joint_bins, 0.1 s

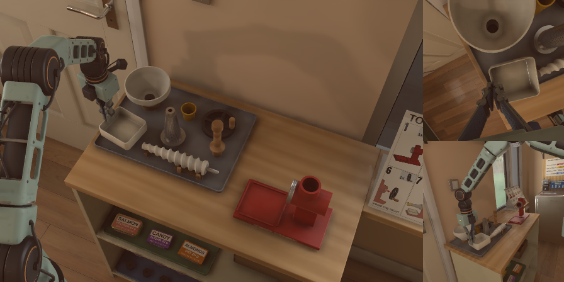R joints -42 57 -1 77 1 44 27, 476 400 78, 1 1 -100, 25 -97 0, 2. Torso joints 439. Base. Camera 73 -529 1346, 37 43 -83, 75 -66 0

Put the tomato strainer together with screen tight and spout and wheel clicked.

129 118 125 142 130 124 122 0 128 128 128 128
